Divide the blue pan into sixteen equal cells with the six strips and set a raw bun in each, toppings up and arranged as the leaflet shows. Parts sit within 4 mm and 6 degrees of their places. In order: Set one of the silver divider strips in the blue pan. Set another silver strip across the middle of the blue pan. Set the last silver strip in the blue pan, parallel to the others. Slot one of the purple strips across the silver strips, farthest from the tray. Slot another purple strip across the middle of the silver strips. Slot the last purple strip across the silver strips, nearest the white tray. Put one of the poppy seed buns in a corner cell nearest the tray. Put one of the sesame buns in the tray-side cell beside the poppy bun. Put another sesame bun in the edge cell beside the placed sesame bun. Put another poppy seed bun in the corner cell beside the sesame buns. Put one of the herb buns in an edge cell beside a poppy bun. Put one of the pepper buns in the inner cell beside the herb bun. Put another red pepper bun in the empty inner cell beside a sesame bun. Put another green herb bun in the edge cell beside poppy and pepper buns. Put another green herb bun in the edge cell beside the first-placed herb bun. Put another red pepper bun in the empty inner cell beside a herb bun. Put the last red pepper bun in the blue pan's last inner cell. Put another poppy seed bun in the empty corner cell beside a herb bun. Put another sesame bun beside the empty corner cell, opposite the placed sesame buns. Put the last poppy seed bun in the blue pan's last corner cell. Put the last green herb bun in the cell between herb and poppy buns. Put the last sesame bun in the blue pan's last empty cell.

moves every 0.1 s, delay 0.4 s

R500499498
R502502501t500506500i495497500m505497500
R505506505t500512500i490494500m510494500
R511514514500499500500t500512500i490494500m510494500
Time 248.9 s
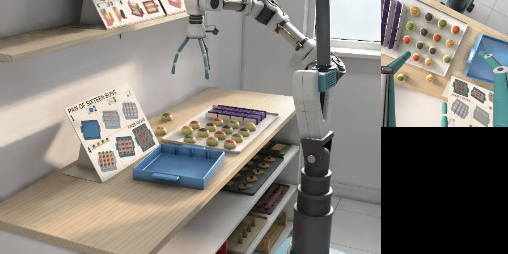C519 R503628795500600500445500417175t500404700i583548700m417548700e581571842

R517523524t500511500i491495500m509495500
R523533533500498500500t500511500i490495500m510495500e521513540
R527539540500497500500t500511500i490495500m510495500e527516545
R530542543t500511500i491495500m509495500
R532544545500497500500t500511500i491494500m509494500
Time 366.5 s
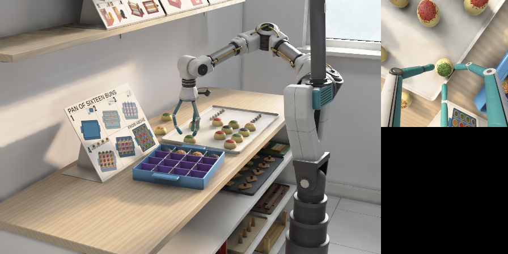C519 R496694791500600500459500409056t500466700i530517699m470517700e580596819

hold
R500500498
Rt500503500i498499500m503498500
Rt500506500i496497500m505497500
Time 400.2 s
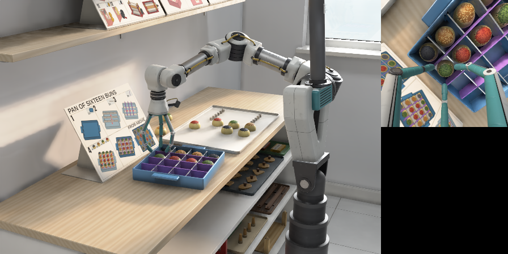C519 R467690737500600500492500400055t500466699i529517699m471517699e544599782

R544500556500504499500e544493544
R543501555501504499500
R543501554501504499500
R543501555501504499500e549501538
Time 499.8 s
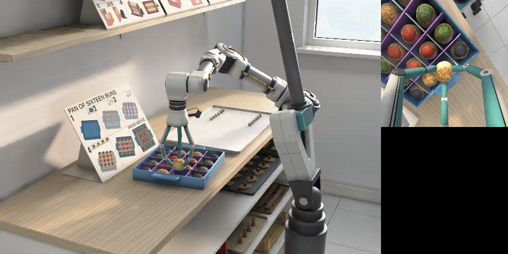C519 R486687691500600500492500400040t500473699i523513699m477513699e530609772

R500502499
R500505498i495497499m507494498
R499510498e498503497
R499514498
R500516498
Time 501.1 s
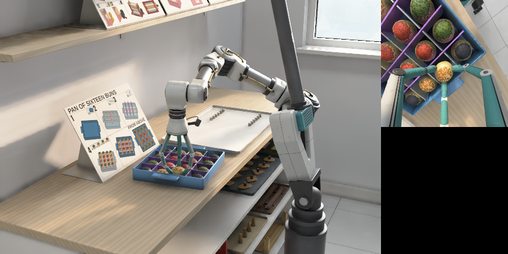C519 R486695691500600500492500400040t500473699i523513699m477512699e529612771

Rt500498500i502501500m497503500
hold
Rm497503501
R501499500t500504501i496497500m503500501
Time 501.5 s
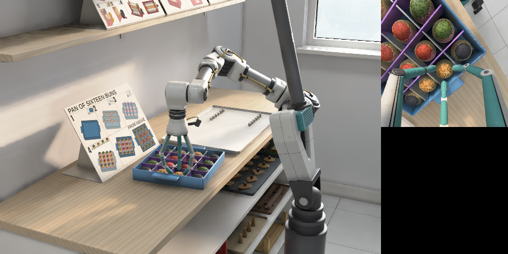C519 R486695691500600500492500400044t500471699i525515699m476512699e529612771

R501498500t500509501
Rt500511500i492495500m508497501
Rt500503499i496498499m504498499
R501498499t500506498i489494497m511494497
Rt500502500i497499500m502498500
Rt500502500i498499500m502499500
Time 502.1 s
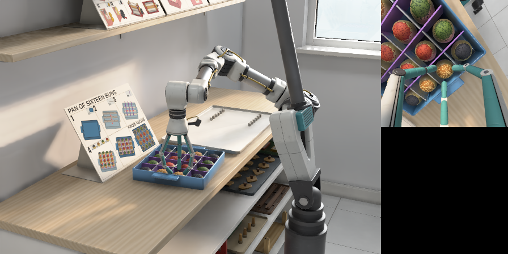C519 R486695691500600500492500400040t500474700i523513699m477513699e529612772

Rt500505499i495497499m505497499
R501500500t500501500i499499500m501500500
R501503500t500504499i495497499m505497499
R501505500t500496502i505503502m496502502
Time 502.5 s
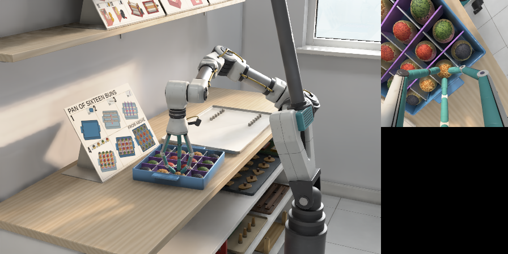C519 R486694691500600500492500400020t500483698i514508698m486508698e529611772

R501506501
R502504501
R502501502t500499500i504502502
R502498502
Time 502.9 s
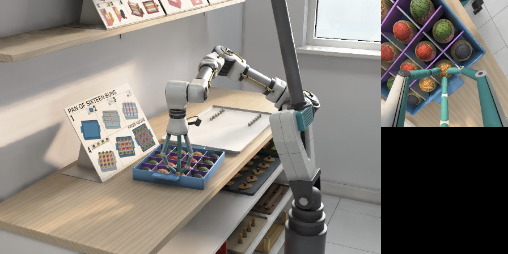C519 R486695691500600500492500400016t500485698i512507698m488507698e529612772

R502492502
R502491501
hold
Ri499500500
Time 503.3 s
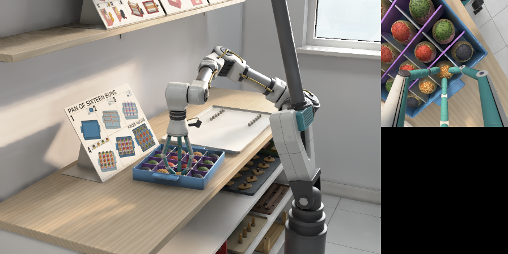C519 R486696691500600500492500400024t500482700i516510699m484509699e529612772

hold
hold
R501493499t500495500i505502500m495503500e502496498
R501486500t500489500i510505500m490506500
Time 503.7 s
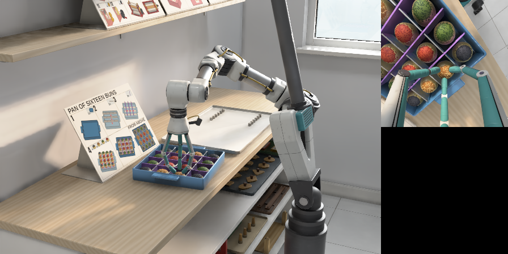C519 R487694692500600500492500400024t500482700i517510700m484509699e529611773

R503472505t500485500i514508500m486508500
R505461512t500483500i515509500m485509500
R509453524t500483500i515509500m485509500e514481522
R513450534t500486500i512507500m487508500e518479532
R516450542m492505500e521478538
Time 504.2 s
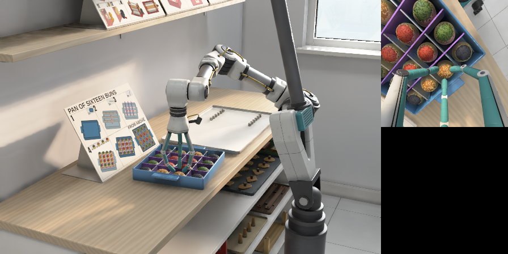C519 R487692692500600500492500400034t500476700i520512700m480511700e530610772

R518450545e521481539
R517454544e521484537
R516459539e520487533
R512468530e515491524
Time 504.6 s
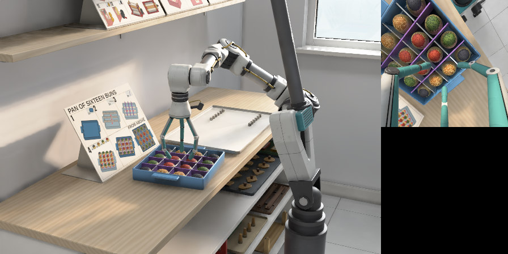C519 R489679698500600500492500400077t500455700i539522700m462522700e534604778

R508477520e510494515
R505487510
hold
hold
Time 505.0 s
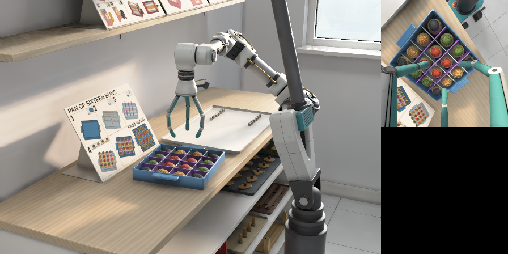C519 R494664713499600500492500400084t500452700i542524700m458524700e541598791

R500499499
hold
hold
hold
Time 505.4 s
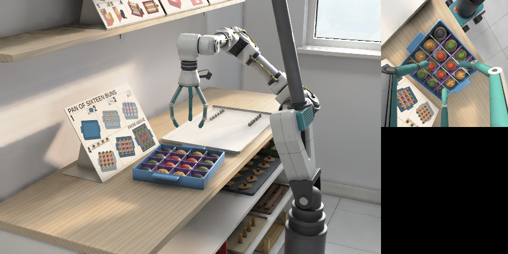C519 R496658718500600500492500400084t500452700i542524700m458524700e545596795

hold
R500500497
hold
hold
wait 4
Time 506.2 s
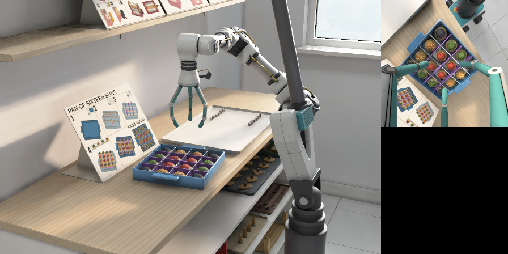C519 R496658718500600500492500400084t500452700i542524700m458524700e544596795

hold
hold
hold
hold
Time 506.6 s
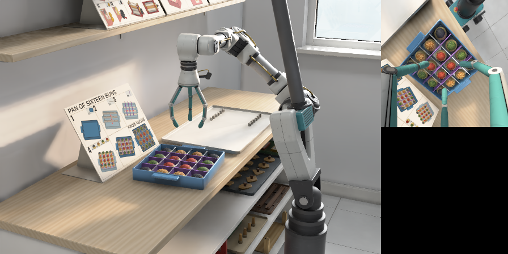C519 R496658718500600500492500400084t500452700i542524700m458524700e544596795

hold
hold
hold
hold
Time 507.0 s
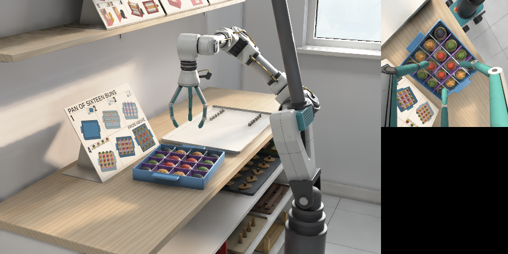C519 R496658718500600500492500400084t500452700i542524700m458524700e544596795

done
